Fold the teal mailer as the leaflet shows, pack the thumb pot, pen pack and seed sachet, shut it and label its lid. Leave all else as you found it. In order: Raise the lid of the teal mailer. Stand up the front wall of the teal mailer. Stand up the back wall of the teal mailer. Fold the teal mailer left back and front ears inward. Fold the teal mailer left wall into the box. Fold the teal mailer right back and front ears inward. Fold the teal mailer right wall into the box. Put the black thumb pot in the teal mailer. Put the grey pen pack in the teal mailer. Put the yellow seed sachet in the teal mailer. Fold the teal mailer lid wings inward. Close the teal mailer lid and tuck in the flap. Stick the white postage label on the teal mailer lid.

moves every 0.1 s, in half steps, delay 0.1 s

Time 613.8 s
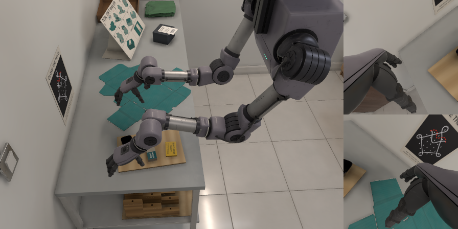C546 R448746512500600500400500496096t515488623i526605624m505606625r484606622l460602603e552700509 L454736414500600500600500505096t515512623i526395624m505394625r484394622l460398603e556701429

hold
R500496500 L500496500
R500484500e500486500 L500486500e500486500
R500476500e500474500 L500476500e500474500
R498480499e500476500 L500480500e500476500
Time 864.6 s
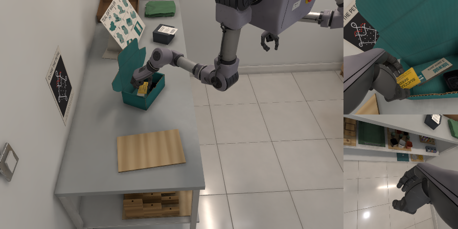C546 R632725591535591475427542553031t515524624i523570625m505569625r489540566l473538559e695654541 L460742539499600500600501490038t514483624i522431625m505430625r488457556l472460551e549687487

L483554570
L491580539
L494592513
L498576499502502501500t502489498m500505498
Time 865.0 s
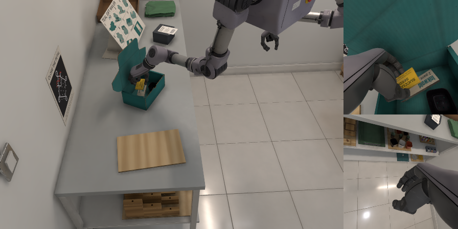C546 R632725591535591475427542553031t515524624i523570625m505569625r489540566l473538559e695654541 L455753555499600500600501490038t514483624i522431625m505430625r488457556l472460551e540685501

L501548498
L501526496
L501516496
hold
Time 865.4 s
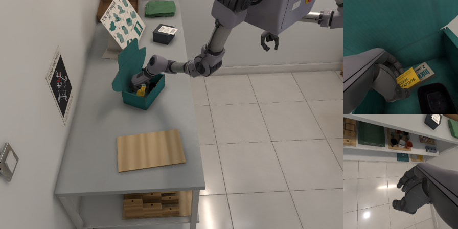C546 R632725591534591475427543553031t515524624i523570625m505569625r489540566l473538559e695654541 L455765555499600500599501489038t515483624i522431625m505431625r488457556l472460551e536684503

hold
L500500500
hold
Lt500492499i500504499m500504499
Lt500497500i500501500m500501500
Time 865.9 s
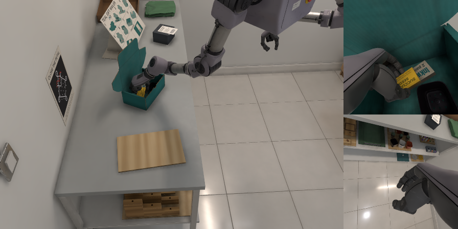C546 R632725591534591475427543553031t515524624i523570625m505569625r489540566l473538559e695654541 L455766554498600500599502489037t515483624i522431625m505431625r488457556l472460551e536683503

Lt500501500i500499500m500499500
hold
Li500499500m500499500
Lt500501500i500499500m500499500
Lt500502500i500497500m500497500
Lt500506500i501491500m500491500r500501503l500501502
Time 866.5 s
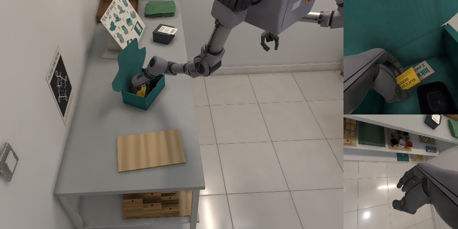C546 R632725591534591475427543553031t515524624i523570625m505569625r489540566l473538559e695654541 L455766554498600500599502489043t515486624i523428625m505428625r488457556l472460551e536683503

Lt500506500i501490500m500490500r500502506l500501504
Lt500503500i501493500m500493500r500503507l500501504
Lt500499500m500496500r500501506l500501505
Lr500500504
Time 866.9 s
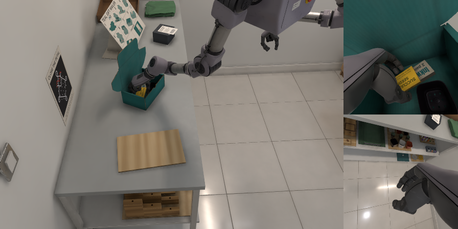C546 R632725591534591475427543553031t515524624i523570625m505569625r489540566l473538559e695654541 L455766554498600500599502489058t515491624i524418625m505419625r489460562l473461555e536683503

Lt500497500r500500503l500501503
Lr500500502l500501502
L502500501
hold
L503500500
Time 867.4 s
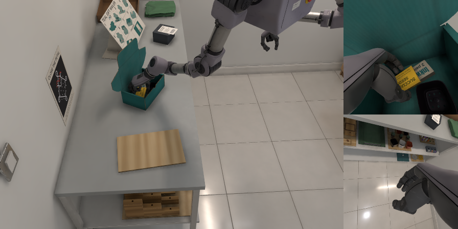C546 R632725591534591475427543553031t515524624i523570625m505569625r489540566l473538559e695654541 L455766554498600500599502489056t515488624i524418625m505417625r489460566l473462559e536683503

Lm500501500
L503498500
L503486500
L501474498
